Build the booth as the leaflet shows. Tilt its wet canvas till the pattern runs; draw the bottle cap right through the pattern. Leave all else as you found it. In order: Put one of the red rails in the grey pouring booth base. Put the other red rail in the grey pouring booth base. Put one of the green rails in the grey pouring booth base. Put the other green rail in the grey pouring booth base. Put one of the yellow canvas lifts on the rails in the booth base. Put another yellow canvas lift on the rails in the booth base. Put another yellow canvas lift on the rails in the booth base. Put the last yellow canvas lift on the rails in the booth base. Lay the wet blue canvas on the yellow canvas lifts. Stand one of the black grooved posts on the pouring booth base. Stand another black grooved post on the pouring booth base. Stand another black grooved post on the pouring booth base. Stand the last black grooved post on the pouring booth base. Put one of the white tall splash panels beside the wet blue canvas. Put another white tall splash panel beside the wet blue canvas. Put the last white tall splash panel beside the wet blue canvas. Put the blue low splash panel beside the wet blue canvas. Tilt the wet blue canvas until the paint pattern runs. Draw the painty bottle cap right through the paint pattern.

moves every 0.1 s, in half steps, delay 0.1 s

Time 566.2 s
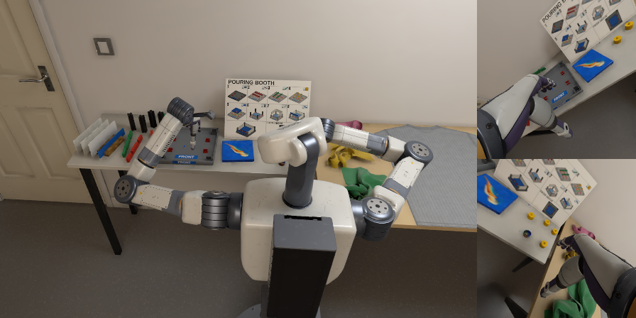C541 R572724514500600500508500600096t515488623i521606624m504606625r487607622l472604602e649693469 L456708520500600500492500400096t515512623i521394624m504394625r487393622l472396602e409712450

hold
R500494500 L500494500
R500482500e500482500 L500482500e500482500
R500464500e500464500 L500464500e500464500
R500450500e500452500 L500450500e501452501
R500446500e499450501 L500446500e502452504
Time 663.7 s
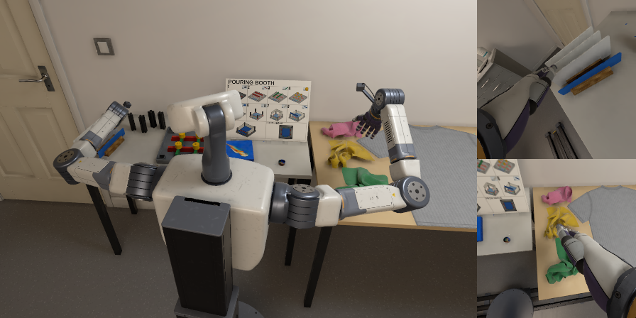C541 R602697509448584486547542578028t555604574i526641600m505653602r482645598l461621588e620687425 L345739550499600500597501474030t556396574i527356597m504347602r482355598l460377585e354695460

L506496500499500501500 B498525535
B500512518
hold
hold
hold
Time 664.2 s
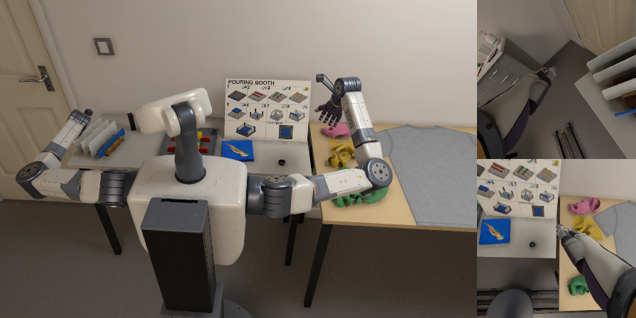C541 R576697523450584480538542582028t555604574i526641600m505653602r482645598l461621588e605687441 L317739535500600500599500485030t556396574i527356597m504347602r482355598l460377585e337695447

hold
L494504500
hold
hold
hold
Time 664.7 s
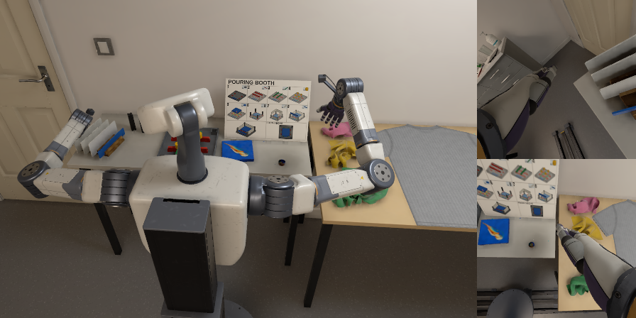C541 R578697523450584481538542582028t555604574i526641600m505653602r482645598l461621588e605687440 L318739535499600500599501485030t556396574i527356597m504347602r482355598l460377585e337695448

hold
hold
R483506509499504504500 L523470505
R471514517499508507500 L550440508501500499500
R464520521497510509500 L574430515503500494500
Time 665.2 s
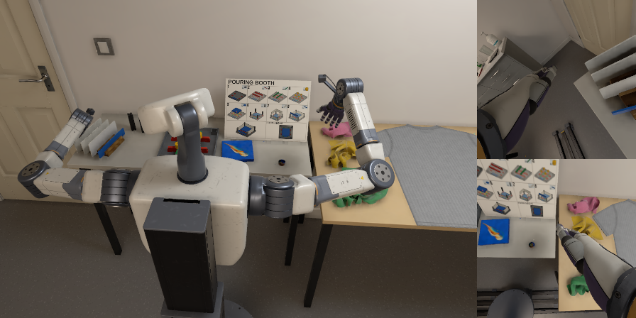C541 R577697523448584481539543582028t555604574i526641600m505653602r482645598l461621588e605687441 L320737535499600499599501485030t556396574i527356597m504347602r482355598l460377585e337695448

R463520522497510509500 L588442517502502489500
R457520525496510510500 L601462518504502484500
R456520524496512510500 L604482518506502481500
R454520526498512511500 L607494518506502479500
R454522526498512511500 L611498519508502477500e522516532
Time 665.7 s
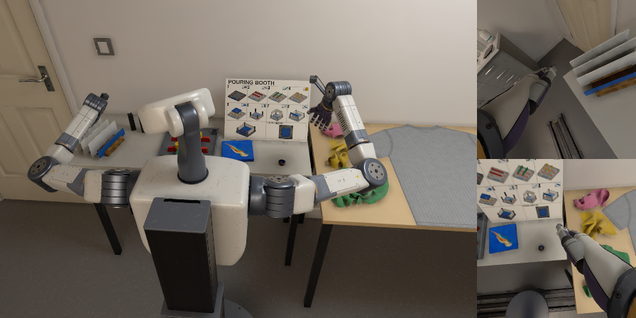C541 R566702529440578484542548577028t555604574i526641600m505653602r482645598l461621587e602691446 L343724539509600503598491484030t556396574i527356597m504347602r482355598l460377585e341697456

R454522526498512511500 L610500520508502477500e519502532
R454522526496512510500 L610502520508502477500e515490531
R456520524496512510500 L608502519506502476500e515488531
R454522526498512511500 L608502519508502477500e519496532
R454522526498512511500 L608500519508504477500e524500533
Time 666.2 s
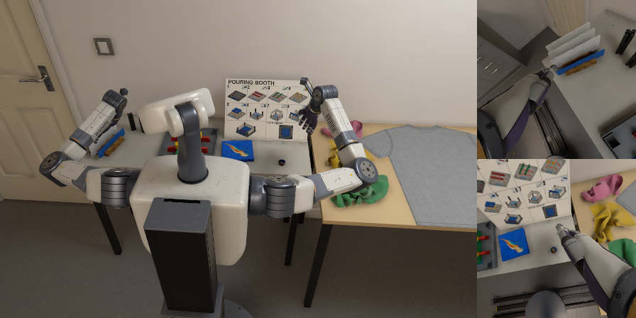C541 R554707536431572489545555571028t555604574i526641600m505653602r482645598l461622587e597696452 L373724544529595510594473481030t556396574i527356597m504347602r482355598l460377585e346697464

R454522526498512511500 L610502518508504477500e527504533
R454520526498512511500 L611502519508502477500e532510536
R456522524496512510500l500501499 L608502519506502479500e538516538
R454522526496512510500l500500499 L610500520508502477500
R454522526498512511500 L608502519508502477500
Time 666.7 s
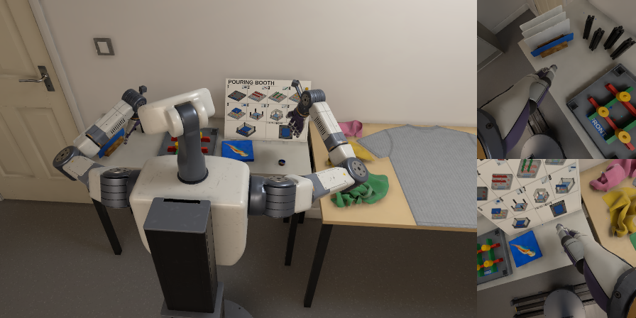C541 R543712543424565494546560565028t555604574i526641600m505653602r482645598l461622587e592700457 L399724548546588514588458477030t556396574i527356597m504347602r482355598l460377585e354699474

R453522524498512511500l499501498 L611504519508502477500
R454522523498512511500 L611502519508502477500
R454520526499512510500 L608502519508502477500
R454522526496512510500 L610502520508502477500
R454522526496512510500 L608504519508502477500e555520526
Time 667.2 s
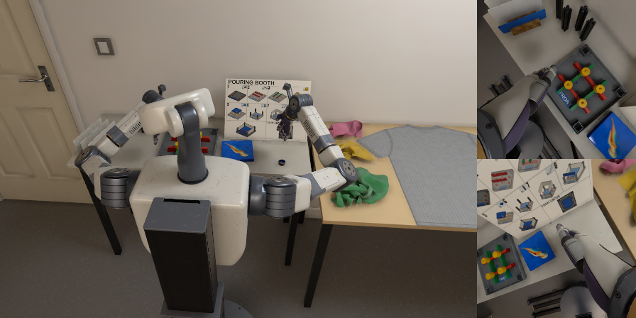C541 R529718550417556502547567558028t555604574i526641600m505653602r482645598l460623585e586705462 L432724554564574519576441472030t556396574i527356597m504347602r482355598l460377585e368707482

R454522526498512511500 L611504519508502477500e556518525
R454520523498512511500 L608502519509502478500e559520522
R454520523496512510500 L611502519509502478500e570530519
R454522526496512510500 L608504519508502477500
R454522526498512511500 L611504519508502477500
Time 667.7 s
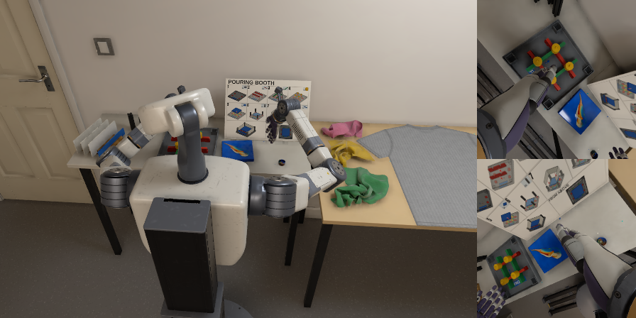C541 R517723557413548509546573550028t555604574i526641600m505653602r482645598l460623585e578710467 L461724559578559522563430466030t556396574i527356597m504347602r482355598l460377585e384712489

R458524521499512510500 L610504520509502478500
R464524518499510507500 L607510518508502480500
R469526515497508506500 L583532514505500483500
R474524514497508506500 L551550510504500490500
R483518509499506504500 L523542505503500494500
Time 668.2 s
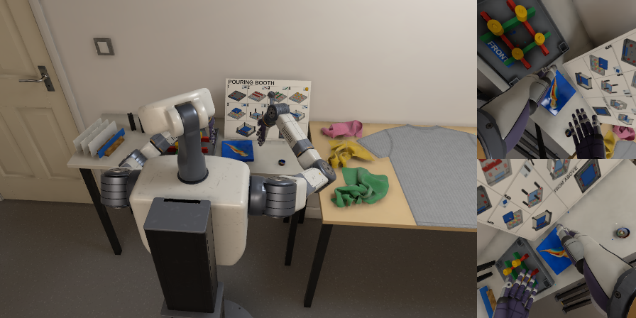C541 R507729563410541516544578545028t555604574i526641600m505653602r482645598l460623585e571714470 L489726563588542523548422460030t556396574i527356597m504347602r482355598l460377585e402718491

R492506503
hold
hold
hold
R497522500e503502497 L496524499
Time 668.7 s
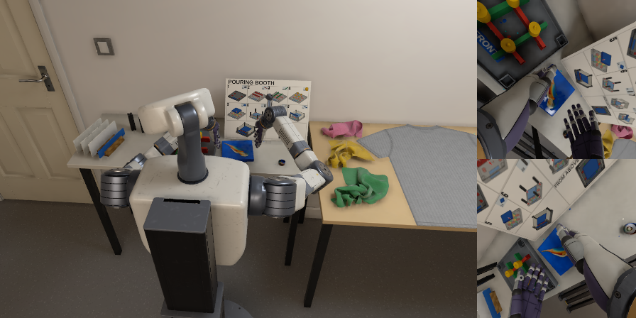C541 R505731564410540518543579543028t555604574i526641600m505653602r482645598l460623585e569716471 L492731564589539524546421459030t556396574i527356597m504347602r482355598l460377585e404721489

R496544499500498500500 L494544497500498500500
R497554497 L496554496e491518486
R497548500 L501546499
R494532500 L506532500
R490512499 L510514501
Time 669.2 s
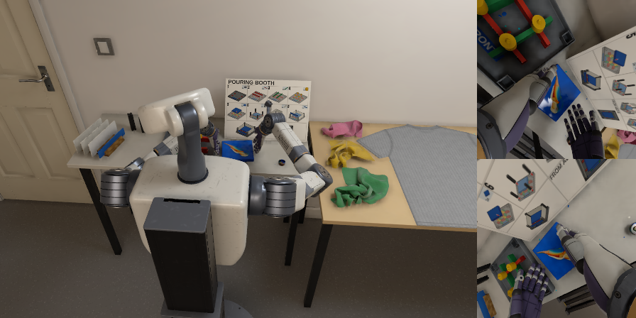C541 R504741564410540517543579544029t555604574i526641600m505653602r482645598l460623585e569718469 L491741563589539525546421460030t556396574i527356597m504347602r482355598l460377585e402725487

R489502498 L511502500
R487500499m500500499 L513502501
R487500499m499500499r500499501 L513502501
R486500500m499499501r500499501 L513502501m500501502
Rm499499502r500499501 L511502500m500501502
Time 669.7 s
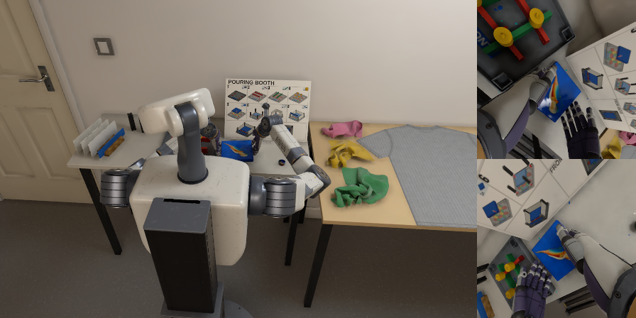C541 R501742564410540518544579544029t555604574i526641600m505655600r482646596l460623585e568719469 L494743563588540525547421460030t556396574i527356597m504346600r483354596l460377585e404725487

R492500500m500499502r500498502 Lm500502503r499502503l500501501
Rm500497504r500497503 L507500501
Rm500496505l501499501 Lr499503504
Rm500495505r500496504
R492482500m500495505 L503482500r499504504
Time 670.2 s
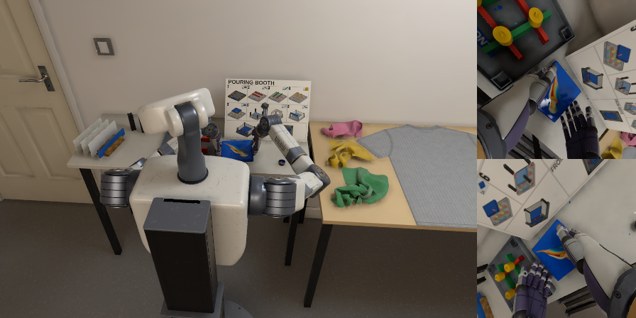C541 R501743564411541518545578544030t555604574i526641600m504656599r482647595l460623584e567719470 L494743563588541525548422460031t556396574i527356597m504344600r483353595l460377585e405725487

R489450500l500499502 L500450500l499501501
R475424504m500496505l500500501 L489424503501502496500m501503504r499504505
R455420504500500503500 L469418504501504496500m501504504r500504505
R431432509500502503500 L444432510m501504504r500505506e458472510
R411452513500504503500m500494507l500498502 L426452515500506497500r500504504
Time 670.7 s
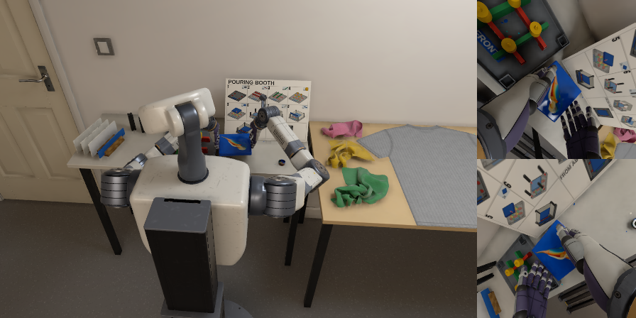C541 R497731564411541518545578543030t555604574i526641600m504655600r482646595l460623586e566715474 L491731564588541524548422460031t556396574i527356597m504344599r482353595l460378585e403721490

R400474513r501497504l499500499 L414472518m501506506r500504504l501499500
R397484513500502506500l500499501e436488533 L410482517500506494500r500505505
R396488515500504506500m499494507r501496505l500501498e432486532 L409488516500506494500m502506506
R396490515m499493508 L410490514501508496500m502506506r501505506
R393488515502502504500r501495506 L409490516m501506506
